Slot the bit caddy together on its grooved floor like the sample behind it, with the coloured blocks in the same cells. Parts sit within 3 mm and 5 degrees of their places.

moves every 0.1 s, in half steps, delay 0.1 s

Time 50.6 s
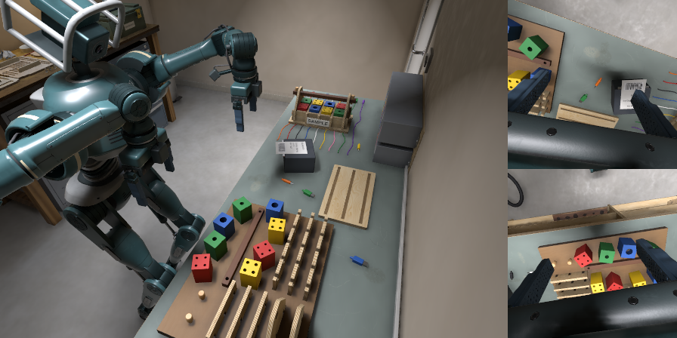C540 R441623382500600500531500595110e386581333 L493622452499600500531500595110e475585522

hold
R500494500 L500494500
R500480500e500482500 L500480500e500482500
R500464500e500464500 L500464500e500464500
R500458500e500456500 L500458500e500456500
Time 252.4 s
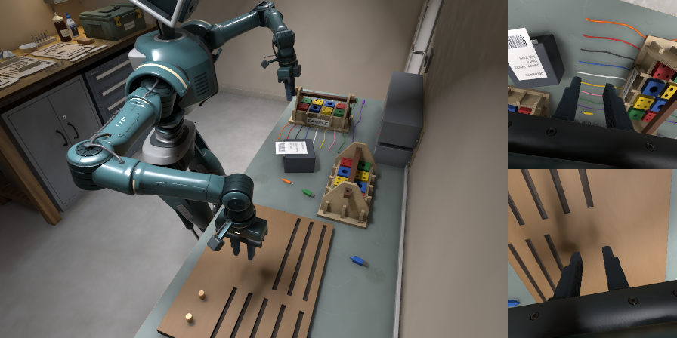C540 R488665361500600501407500538027e416597372 L532641525513599494540500592030e511583600

R410518444e440486517 L433494575505500514500
R416522447 L438494568505500514500
R427528453 L445494562505500512500
R452532468 L460496545504500510500
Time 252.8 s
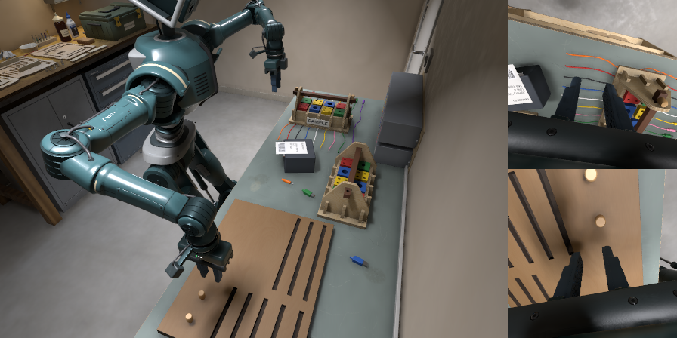C540 R468669349500600501407500538027e403593376 L518640541503600498539501592030e502584614

R475528482 L475496529
R492516494 L490498512
R499506499 L496500504501500501500
hold
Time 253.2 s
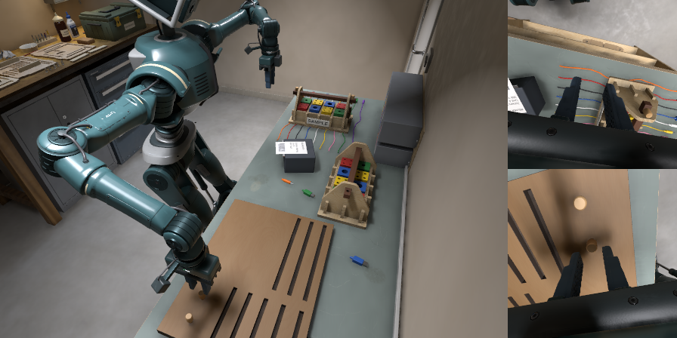C540 R463674346500600500407500538027e401591377 L513639546500600499540501592030e496585619

hold
R501510501
R501522501499498501500
R500530500
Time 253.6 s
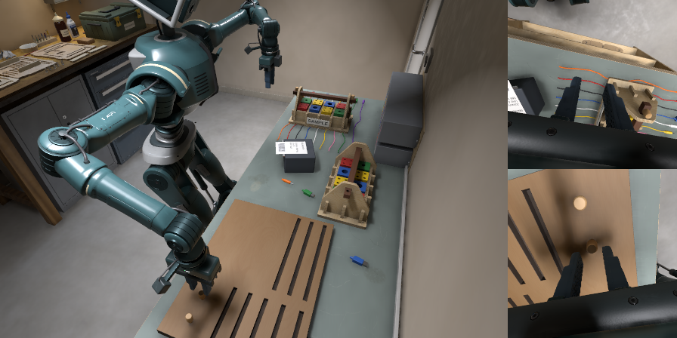C540 R463676346500600500407500537027e401592377 L513639546500600500540501592030e496585619

R500530500500500500500
R500522500
R500514500
hold
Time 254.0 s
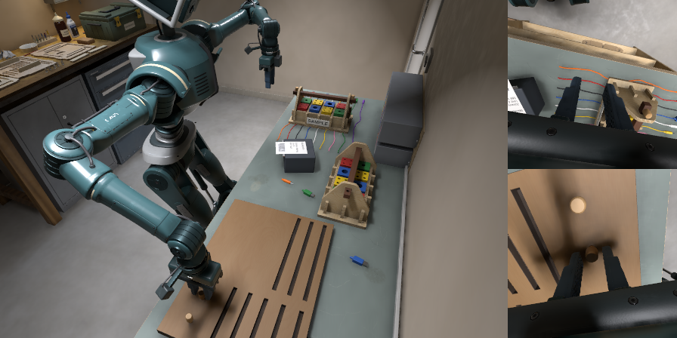C540 R463681346500600500407500537027e403592376 L513639546499600500539501592030e496585619

hold
R500500500500500500473
hold
hold
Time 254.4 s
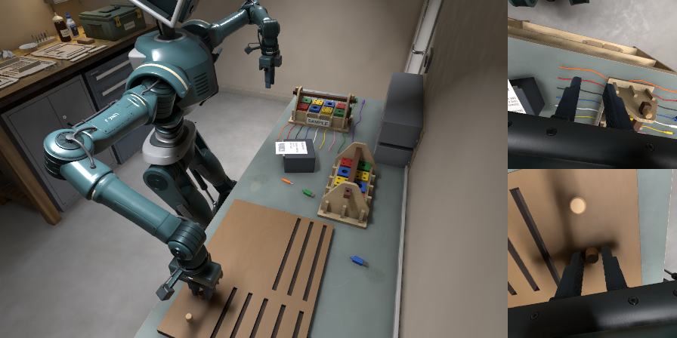C540 R463682346500600500407500537020e404592376 L513639546499600500540501592030e496585619

hold
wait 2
R500498500
R500486500
R501472501
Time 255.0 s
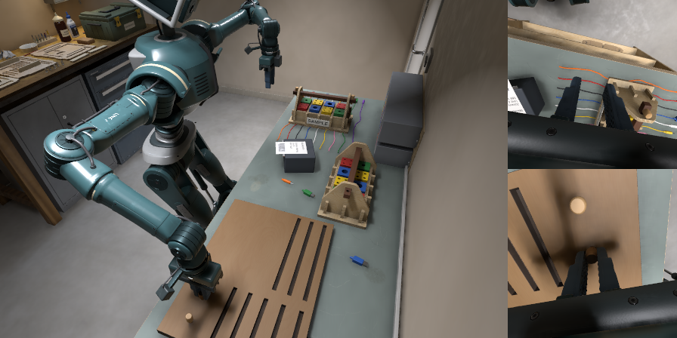C540 R463682346500600500407500537014e403592376 L513639546499600500540501592030e496585619

R505456506
R514444512e486502505
R534440528
R555446547
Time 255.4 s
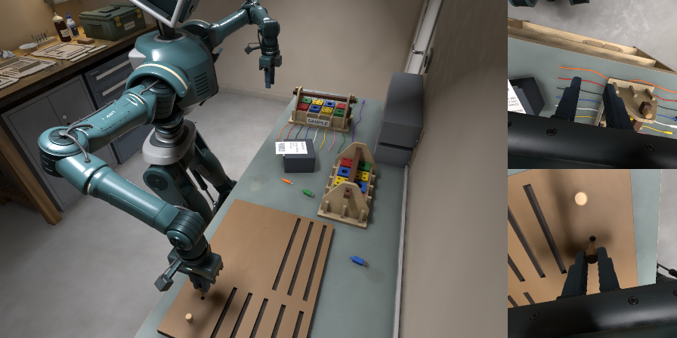C540 R465673347500600500407500537014e401592377 L513639546500600500539501592030e496585619

R570460561
R578470567500502500500
R579478568
R579480568
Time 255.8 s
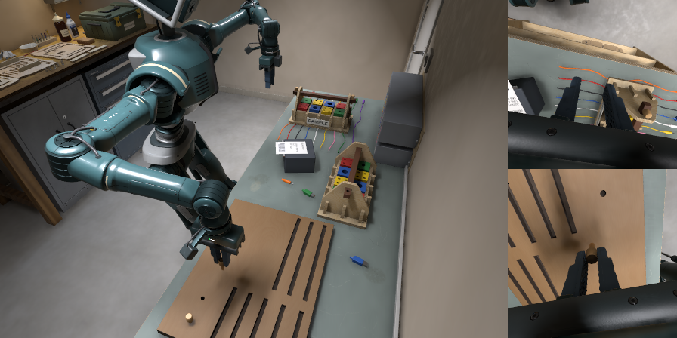C540 R479663359500600500407500538014e407594375 L513639546500600500539501592030e496585619

R579482568500502500500
R581482570
R581482570
R579482568
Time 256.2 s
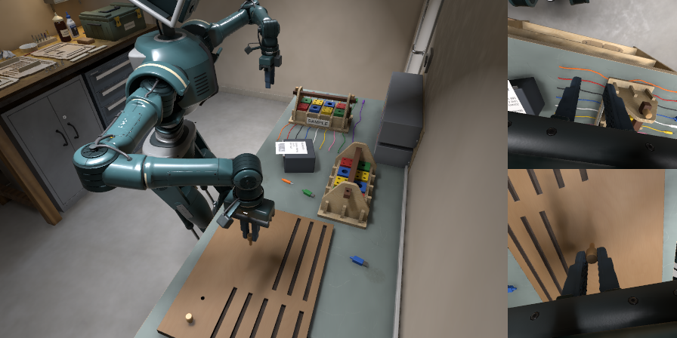C540 R497659374500600500408500539014e422598371 L513639546500600500540501592030e496585619

R579482568501502499500
R579480568
R579480568e597510516
R579482568e594506522
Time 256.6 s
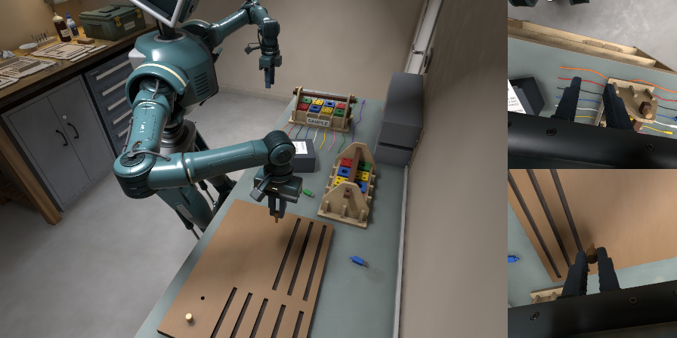C540 R514655389500600500408500540014e441603372 L513639546500600500540501592030e496585619

R579482568500502500500e595502529
R579482568e593502536
R579480568
R578480570
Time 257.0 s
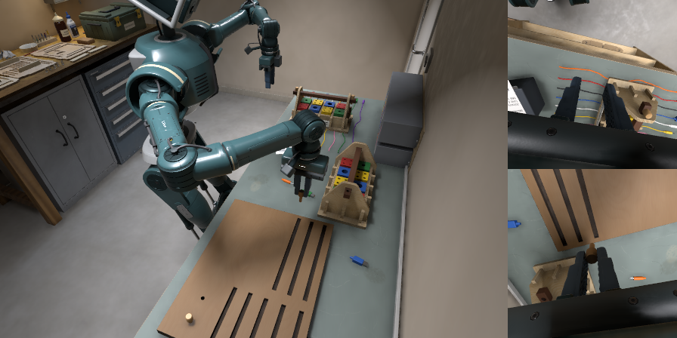C540 R532651403499600500409499541014e462604378 L513639546500600500540501592030e496586619

R579482568500502500500
R579482568
R579482568
R579480568500502497500
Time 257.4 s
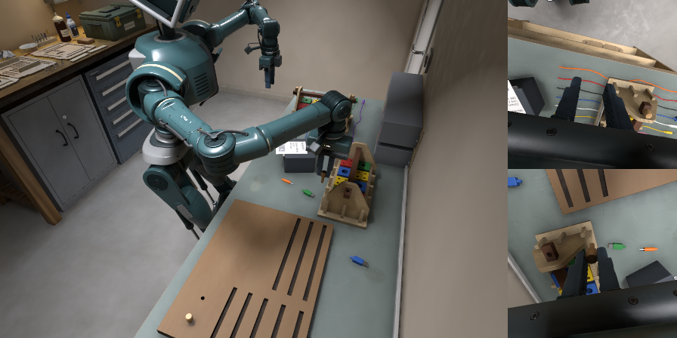C540 R549646418499600500409499541014e481603390 L513639546500600500539501592030e496586619

R579480568
R578482567
R575482564
R568484559
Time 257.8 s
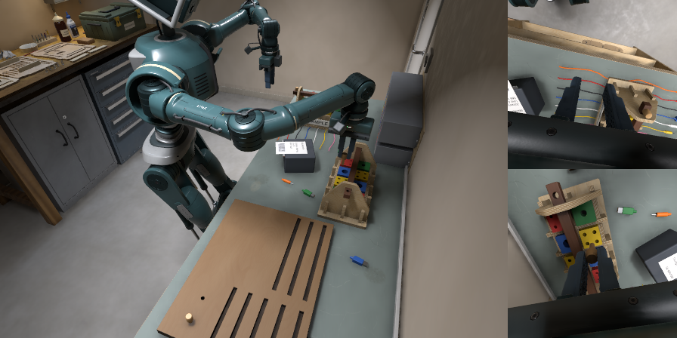C540 R567642433499600500409499542014e497599409 L513639546500600500540501592030e496586619

R551488543500502500500
R533492527
R518496511
hold
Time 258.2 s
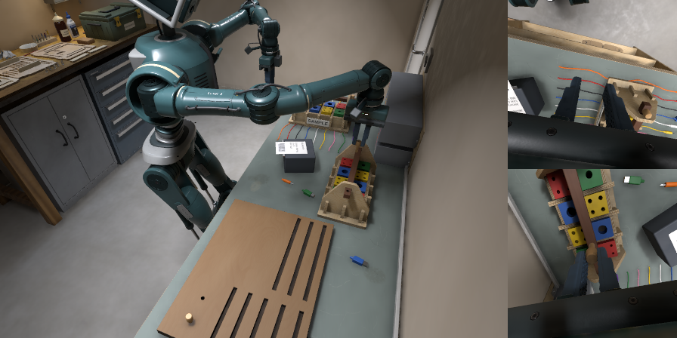C540 R578639443499600500410499543014e505595429 L513639546500600500540501592030e496586619

hold
hold
hold
hold
R499502501
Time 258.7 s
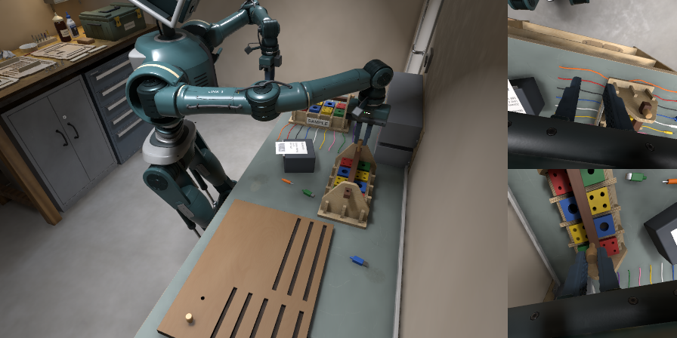C540 R579639443500600500410500543014e505594431 L513639546500600499540501592030e496586619

hold
hold
hold
B501502501
B503509503
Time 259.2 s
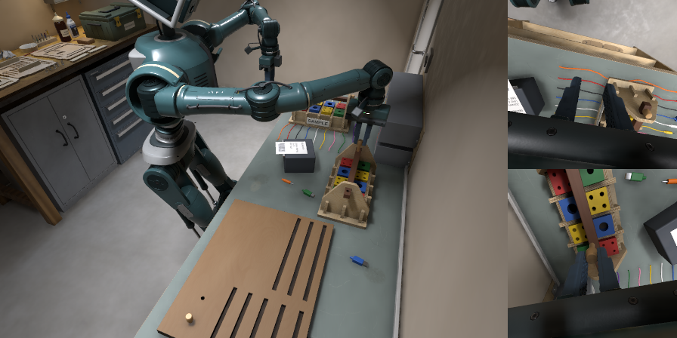C540 R579639443499600500410500543014e505594430 L513639546500600500539501592030e496586619

B505517505
B507524508
B508528509
R500500500 B508529509
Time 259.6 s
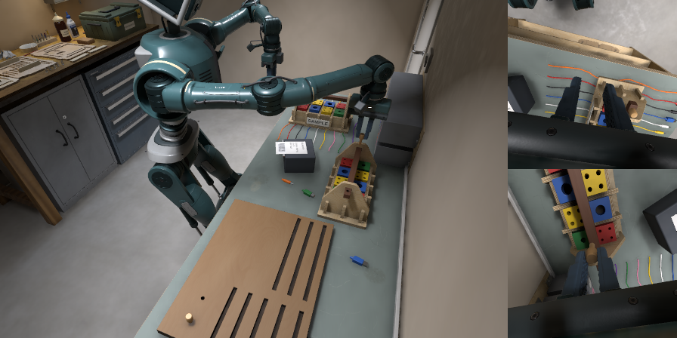C540 R583639453499600500409500541014e509594438 L516639555500600500538501593030e497586626

B507526508
B505519507
B503510504
hold
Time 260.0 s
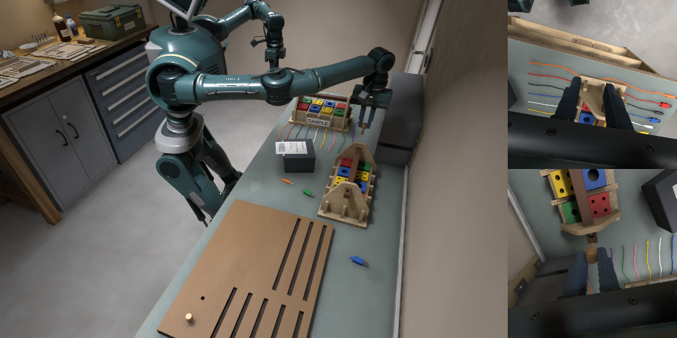C540 R588639467499600499408500539014e515594450 L519639567499600499536501593030e499586639

hold
hold
hold
hold
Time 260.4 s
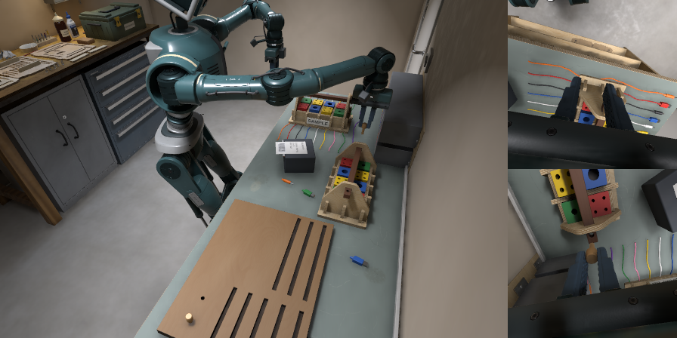C540 R588639466499600500408500539014e516594451 L519639567500600499536501593030e499586639

hold
hold
R500512500
R500524497500500497500
R500526497
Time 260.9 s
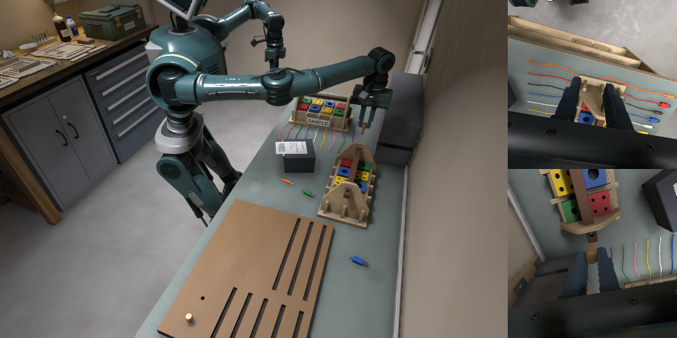C540 R588640467500600500408500539014e516595451 L519639567500600499536501593030e499586639

R500522497
R500512500
hold
hold
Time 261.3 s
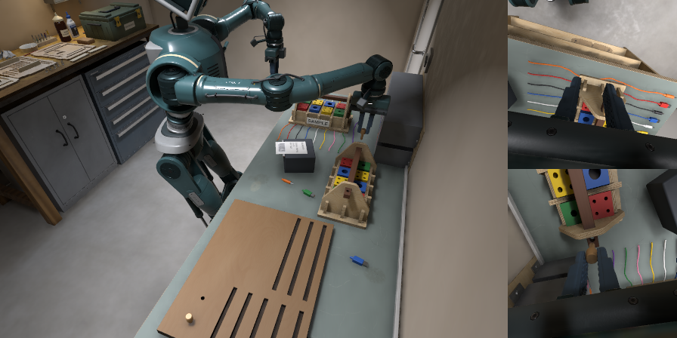C540 R588645466501600500408501539014e515598448 L519639567500600499536501593030e499586639

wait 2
R500510500
R500518500
R500522500
R500518500
